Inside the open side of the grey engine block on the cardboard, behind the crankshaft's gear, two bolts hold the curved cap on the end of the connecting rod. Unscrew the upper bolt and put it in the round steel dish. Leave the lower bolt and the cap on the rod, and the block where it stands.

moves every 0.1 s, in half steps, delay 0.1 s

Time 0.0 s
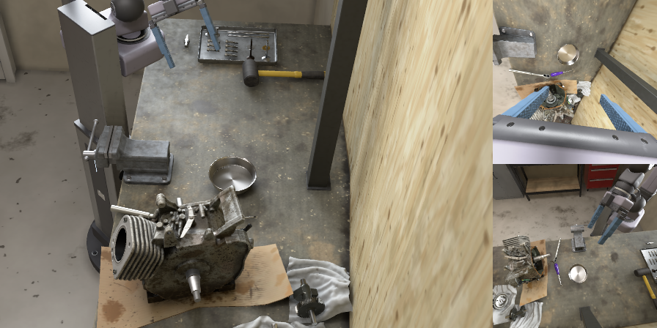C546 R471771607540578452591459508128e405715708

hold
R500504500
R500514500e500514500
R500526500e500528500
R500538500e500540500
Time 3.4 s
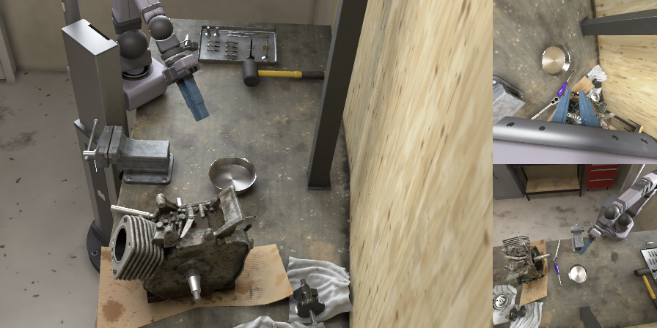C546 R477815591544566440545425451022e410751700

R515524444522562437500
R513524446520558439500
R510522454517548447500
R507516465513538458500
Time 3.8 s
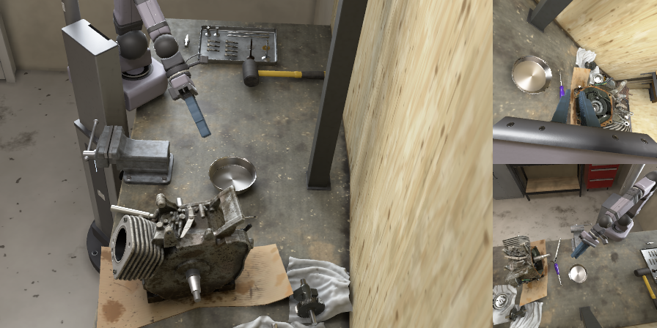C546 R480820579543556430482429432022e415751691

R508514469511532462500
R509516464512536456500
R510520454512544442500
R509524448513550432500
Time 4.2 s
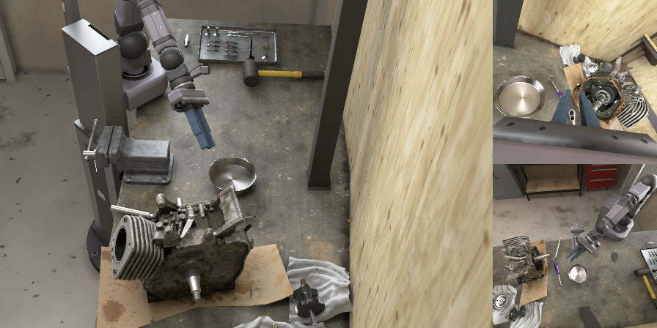C546 R481824571540550423444447436022e419752684

R509524448513550428500
R507522449510548426500
R507522449508546422500
R505522449506544423500
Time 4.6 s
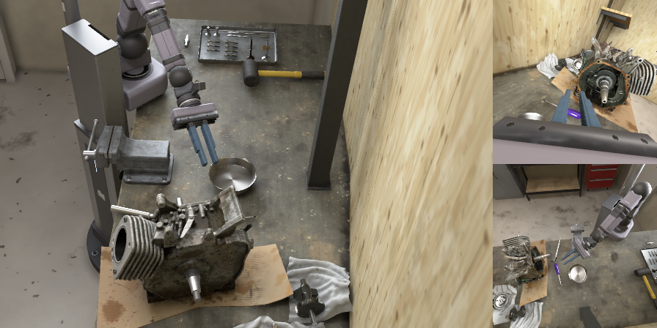C546 R483829560533538414408492461022e427756673

R506522451502542421500
R504520455498538422500
R503520459494534424500
R499518466493528430500
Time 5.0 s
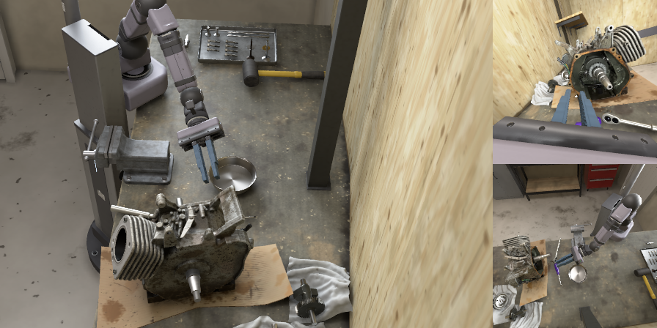C546 R484834549523522405412547490022e437764661

R499514474492522441500
R500510482492516455500
R498508488494510469500
R499504494496504482500
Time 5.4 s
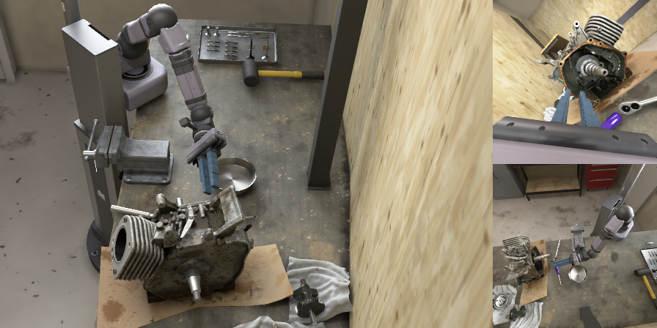C546 R484837543513509401440580499022e445773654

R498500498499502492500
R500500500
hold
hold
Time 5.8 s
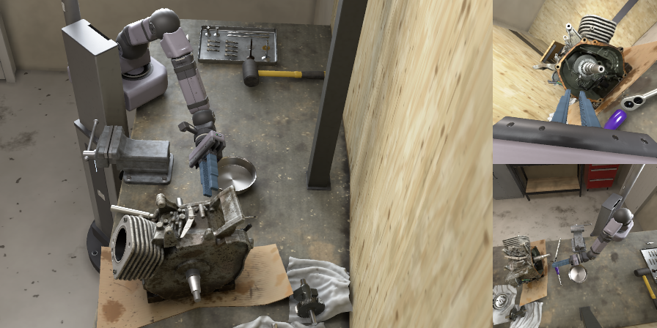C546 R484837543511506401447585499022e446775653

R500504488500500500495
R501506474
R500512458
R501516447500498500500
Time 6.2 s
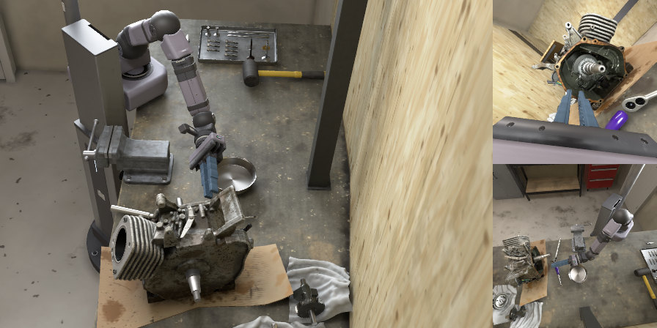C546 R484838540511506401447585499017e446777651

R503518435
R502520425502496500500
R504522421
R503522419500496500500
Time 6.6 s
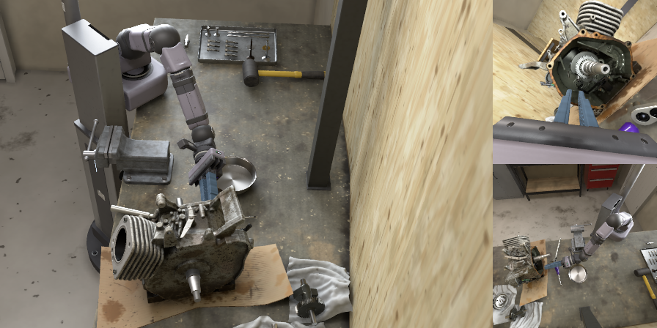C546 R484842526512506401447585499017e446785644

R508516420498496500500
R512510424496496501500
R513506430496496499500
R510506442496496499500
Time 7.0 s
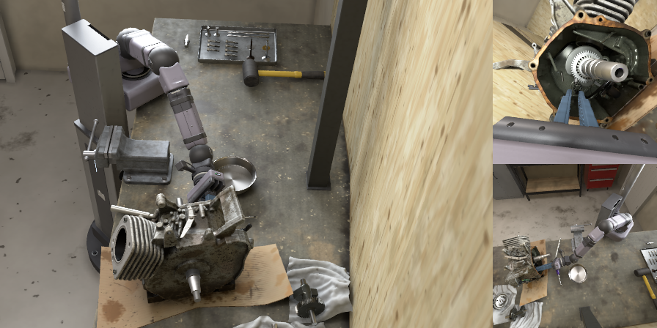C546 R486845509514505401447585497017e446799635

R507504459496496499500
R506502473496496499500
hold
R501500496
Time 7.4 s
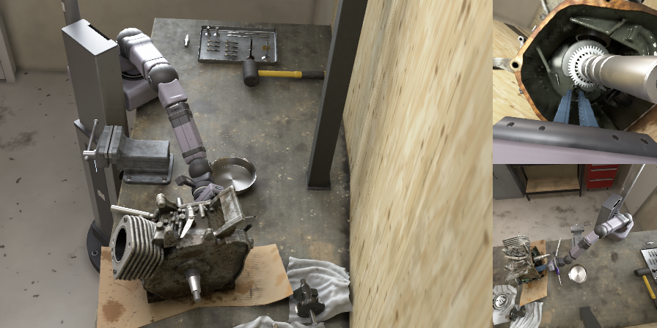C546 R487846500517502401448585493017e445810631

hold
hold
R501500490
R499498480498498500500
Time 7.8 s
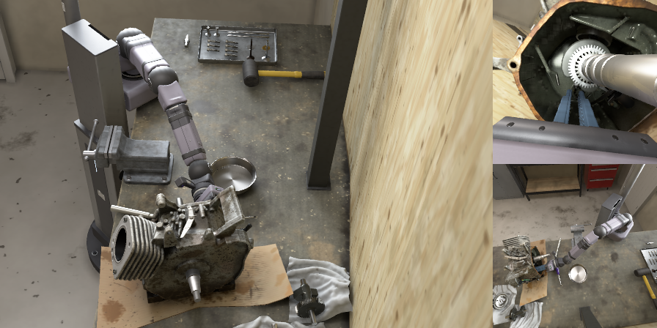C546 R487846499517502402448585492017e445811630

R499498478496498501500
R498496482
R501498492498498498500
R500500498
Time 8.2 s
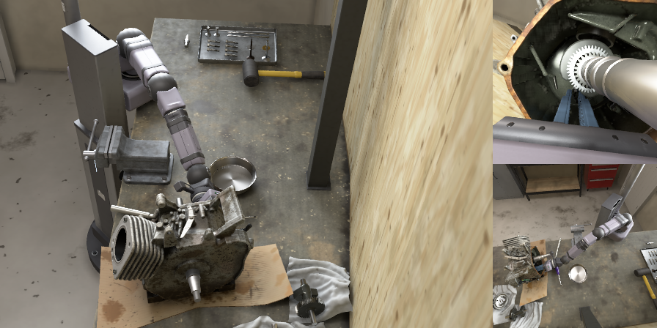C546 R487846495518500402448585491017e444817629

R500500500500500500500
R500498500500500500483
R500498500
hold
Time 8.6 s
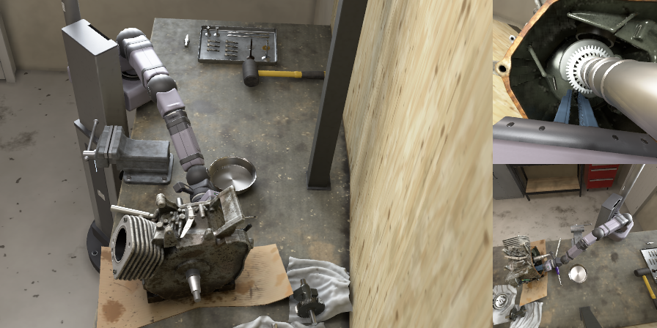C546 R487846495519500402448585490010e444818629

hold
R500500500502502500500
R498500498510506503500
R498500498517512504500
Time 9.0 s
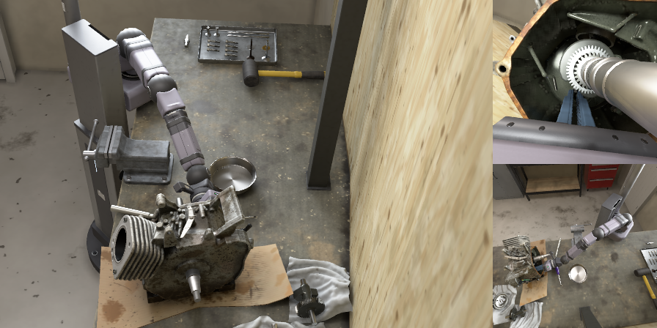C546 R487846495518501402448585491010e444818629

R498500498519514506500
R496500499519512504500
R496498499517512504500
R498500498513510504510
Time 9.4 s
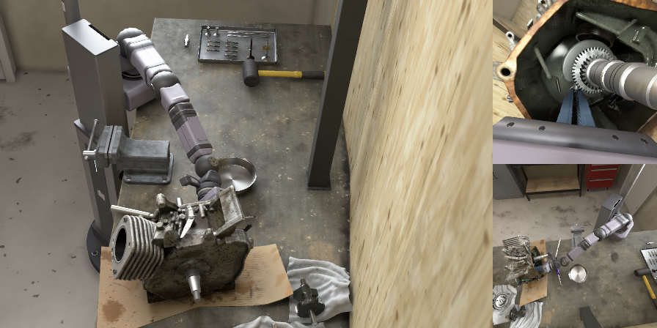C546 R487846495509516402446583509010e446816630

R500500500506504501505
R500500500500500500500
R498500498492496499500
R498502498486492498500
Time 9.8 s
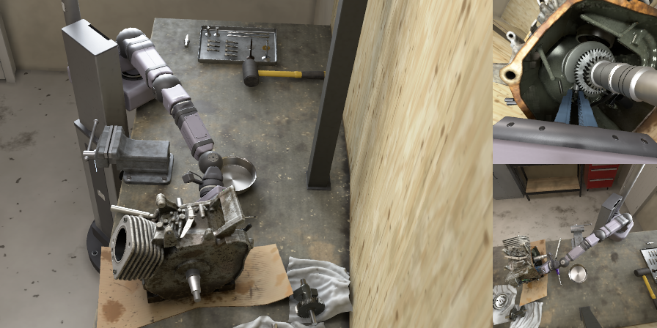C546 R487845495506520402445582514015e448819631

R500500498483490496500
R500498500481488494500
R500498500479486495500
R502500500481486494500
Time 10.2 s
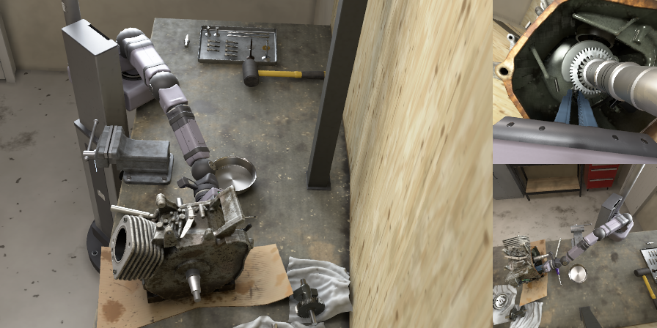C546 R487846494514507401447585498015e445816630

R502500500488492498500
hold
R502498500500500500500
R500498500500500500485
